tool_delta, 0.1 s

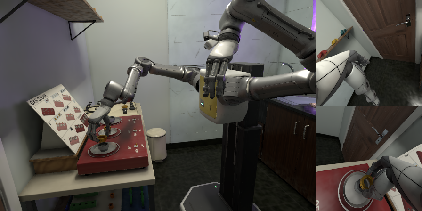R -284 390 837, 1 100 1, -68 1 -74, 42, tips 14 20 134, 26 79 135, 7 79 135, -11 46 60. L 171 128 589, 0 100 0, 53 0 85, 104, tips 9 10 133, 25 -112 135, 6 -113 135, -11 -113 131. Base. Camera 535, -1 28 96, 100 4 0

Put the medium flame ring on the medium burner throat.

R501503510499500500485t500516497i499493499m499493498r500500500 L500500500 B500500500
